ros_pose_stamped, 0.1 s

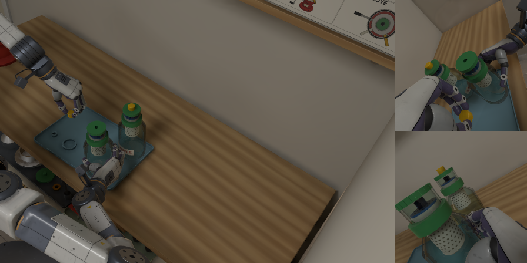R 409 -134 91, 29 90 -32, 96 -28 9, 88, tips 15 -1 124, 21 104 125, 4 100 125, -13 97 122, -28 97 106. L 403 -12 200, 0 1 -100, -56 83 1, 13, tips 15 -32 124, 23 -60 125, 6 -61 125, -10 -42 56, -22 -42 51. Base. Camera -77 -850 1111, 56 40 -72, 66 -74 11
right_pose: {position: {x: 0.4088, y: -0.1345, z: 0.0913}, orientation: {x: -0.636, y: -0.507, z: -0.486, w: 0.321}}
right_gripper: {position: 0.0881}
right_thumb: {thumb_x: 0.0149, thumb_y: -0.0014, thumb_z: 0.1244}
right_index: {index_x: 0.0206, index_y: 0.1037, index_z: 0.1246}
right_middle: {middle_x: 0.0036, middle_y: 0.0997, middle_z: 0.1253}
right_ring: {ring_x: -0.0128, ring_y: 0.0967, ring_z: 0.1223}
right_little: {little_x: -0.0278, little_y: 0.0967, little_z: 0.1062}
left_pose: {position: {x: 0.4025, y: -0.0117, z: 0.2000}, orientation: {x: -0.292, y: 0.956, z: 0.003, w: 0.001}}
left_gripper: {position: 0.0133}
left_thumb: {thumb_x: 0.0154, thumb_y: -0.0323, thumb_z: 0.1240}
left_index: {index_x: 0.0234, index_y: -0.0605, index_z: 0.1252}
left_middle: {middle_x: 0.0057, middle_y: -0.0607, middle_z: 0.1252}
left_ring: {ring_x: -0.0101, ring_y: -0.0423, ring_z: 0.0560}
left_little: {little_x: -0.0219, little_y: -0.0419, little_z: 0.0509}
base: {forward: 0.0000, left: 0.0000, turn_left: 0.000}

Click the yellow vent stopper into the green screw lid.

right_pose: {position: {x: 0.4088, y: -0.1347, z: 0.0913}, orientation: {x: -0.635, y: -0.508, z: -0.486, w: 0.320}}
right_gripper: {position: 0.0733}
right_thumb: {thumb_x: 0.0137, thumb_y: 0.0275, thumb_z: 0.1236}
right_index: {index_x: 0.0214, index_y: 0.0966, index_z: 0.1266}
right_middle: {middle_x: 0.0037, middle_y: 0.0879, middle_z: 0.1254}
right_ring: {ring_x: -0.0125, ring_y: 0.0920, ring_z: 0.1230}
right_little: {little_x: -0.0281, little_y: 0.0976, little_z: 0.1064}
left_pose: {position: {x: 0.4061, y: -0.0570, z: 0.2303}, orientation: {x: -0.346, y: 0.938, z: 0.001, w: 0.000}}
left_gripper: {position: 0.0000}
left_thumb: {thumb_x: 0.0173, thumb_y: -0.0507, thumb_z: 0.1181}
left_index: {index_x: 0.0221, index_y: -0.0519, index_z: 0.1223}
left_middle: {middle_x: 0.0057, middle_y: -0.0507, middle_z: 0.1212}
left_ring: {ring_x: -0.0103, ring_y: -0.0426, ring_z: 0.0560}
left_little: {little_x: -0.0215, little_y: -0.0420, little_z: 0.0508}
